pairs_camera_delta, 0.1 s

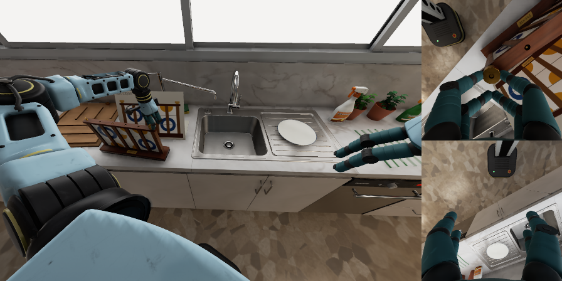R 306 61 249, 0 66 75, -85 -39 34, 112, tips 19 -66 131, 19 66 131, -19 66 131, -19 -66 131. L -274 -82 693, 0 66 75, -68 -55 48, 22, tips 20 19 131, 19 -20 131, -19 -5 127, -19 7 127. Base. Head 32 49. Camera 1630, 0 -66 -75

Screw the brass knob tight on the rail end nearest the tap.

R: position x=+0 y=+0 z=+0 rotation rx=+0.1 ry=+0.0 rz=+0.0 index index_x=+0 index_y=+0 index_z=+0 middle middle_x=+0 middle_y=+0 middle_z=+0 | L: position x=+2 y=+1 z=-1 rotation rx=+0.4 ry=+3.3 rz=+3.8 grip=-15 thumb thumb_x=-1 thumb_y=-15 thumb_z=-5 index index_x=+3 index_y=+21 index_z=-9 middle middle_x=+0 middle_y=+7 middle_z=-3 ring ring_x=+0 ring_y=-8 ring_z=-4
